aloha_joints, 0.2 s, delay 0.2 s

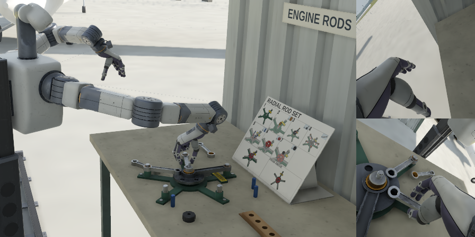R joints 78 74 -89 70 115 -108 -140, 409 -525 48, 1 2 -100, -73 69 1, 27, tips 14 26 124, 24 68 126, 6 67 125, -10 42 59, -22 41 54. L joints 109 26 -84 115 -106 95 -93, 484 24 269, 0 0 -100, -100 0 0, 96, tips 15 12 123, 21 -106 124, 4 -106 125, -13 -107 122, -28 -104 102. Torso joints 682. Base. Camera -850 -1689 796, 68 66 -32, 70 -71 3
[1.902, 0.458, -1.465, 2.012, -1.841, 1.657, -1.615, 1.00, 0.015, 0.012, 0.123, 0.021, -0.106, 0.124, 0.004, -0.106, 0.125, -0.013, -0.107, 0.122, -0.028, -0.104, 0.102, 1.369, 1.291, -1.549, 1.219, 2.005, -1.888, -2.435, 0.28, 0.014, 0.026, 0.124, 0.024, 0.068, 0.126, 0.006, 0.067, 0.125, -0.010, 0.042, 0.059, -0.022, 0.041, 0.054, 0.682, 0.000, 0.000, 0.000]

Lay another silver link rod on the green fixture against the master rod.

[1.902, 0.459, -1.464, 2.012, -1.841, 1.657, -1.615, 1.00, 0.015, 0.012, 0.123, 0.021, -0.106, 0.124, 0.004, -0.106, 0.125, -0.013, -0.107, 0.122, -0.028, -0.104, 0.102, 1.420, 1.308, -1.511, 1.242, 2.005, -1.964, -2.389, 0.27, 0.015, 0.026, 0.124, 0.023, 0.068, 0.126, 0.006, 0.068, 0.125, -0.010, 0.041, 0.064, -0.021, 0.039, 0.060, 0.682, 0.000, 0.000, 0.000]
